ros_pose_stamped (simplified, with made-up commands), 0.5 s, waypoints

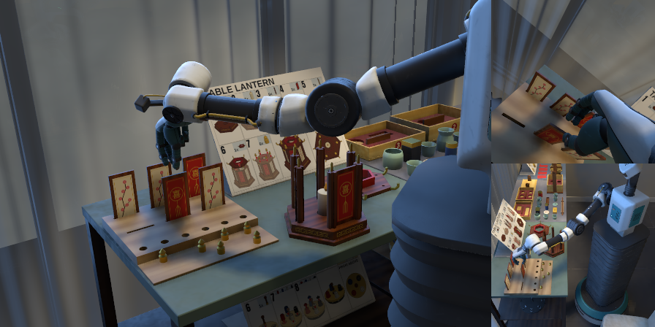R 709 -154 168, 0 0 -100, 86 -51 0, 20, tips 15 29 125, 24 64 126, 6 64 126, -10 41 66, -21 39 60. Base. Camera -24 815 611, 46 -82 -36, -88 -47 -5
pose: {position: {x: 0.7093, y: -0.1543, z: 0.1681}, orientation: {x: 0.868, y: 0.497, z: -0.002, w: 0.000}}
gripper: {position: 0.0198}
thumb: {thumb_x: 0.0147, thumb_y: 0.0295, thumb_z: 0.1247}
index: {index_x: 0.0241, index_y: 0.0643, index_z: 0.1255}
middle: {middle_x: 0.0060, middle_y: 0.0644, middle_z: 0.1258}
ring: {ring_x: -0.0096, ring_y: 0.0405, ring_z: 0.0660}
little: {little_x: -0.0210, little_y: 0.0394, little_z: 0.0598}
base: {forward: 0.0000, left: 0.0000, turn_left: 0.000}

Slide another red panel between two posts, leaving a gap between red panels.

pose: {position: {x: 0.7063, y: -0.1530, z: 0.1195}, orientation: {x: 0.868, y: 0.497, z: -0.002, w: 0.000}}
gripper: {position: 0.0201}
thumb: {thumb_x: 0.0146, thumb_y: 0.0295, thumb_z: 0.1247}
index: {index_x: 0.0241, index_y: 0.0650, index_z: 0.1255}
middle: {middle_x: 0.0060, middle_y: 0.0643, middle_z: 0.1257}
little: {little_x: -0.0216, little_y: 0.0392, little_z: 0.0590}
